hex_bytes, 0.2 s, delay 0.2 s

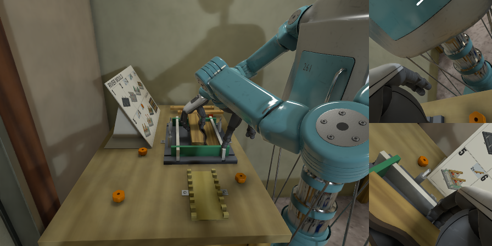R 47 358 750, 12 99 6, -99 13 -3, 39, tips 15 18 124, 21 71 126, 4 72 125. L 166 288 524, 1 100 0, -83 0 -56, 96, tips 15 9 124, 22 -103 125, 4 -103 126. Base. Camera 431, 1 41 91, 100 -2 0

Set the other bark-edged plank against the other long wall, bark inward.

7ED80286A80B8257FABF8800800800800800800800800800800800800800800800001800800800800800800800800800800800800
